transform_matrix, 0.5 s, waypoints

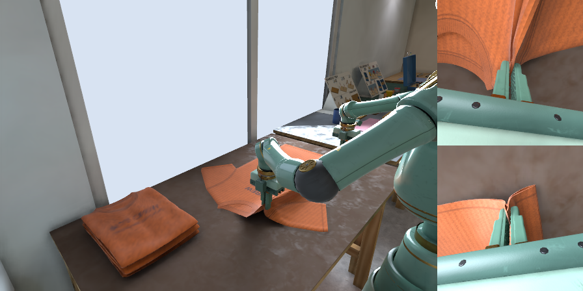R 447 -307 65, 2 -1 -100, -100 0 -2, 5. L 450 303 67, 2 -1 -100, -100 -1 -2, 5. Base. Camera -24 945 632, 68 -62 -39, -69 -73 -5
right matrix: 0.005 -1.000 0.024 0.447 -1.000 -0.005 -0.008 -0.307 0.008 -0.024 -1.000 0.065; gripper: 0.005
left matrix: 0.006 -1.000 0.022 0.450 -1.000 -0.006 -0.006 0.303 0.006 -0.022 -1.000 0.067; gripper: 0.005
base: 0.000 0.000 0.000

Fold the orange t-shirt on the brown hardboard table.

right matrix: 0.006 -0.998 0.066 0.465 -1.000 -0.007 -0.007 -0.307 0.007 -0.066 -0.998 0.123; gripper: 0.000
left matrix: 0.005 -0.998 0.069 0.468 -1.000 -0.005 -0.005 0.305 0.005 -0.069 -0.998 0.125; gripper: 0.000
base: 0.000 0.000 -0.001
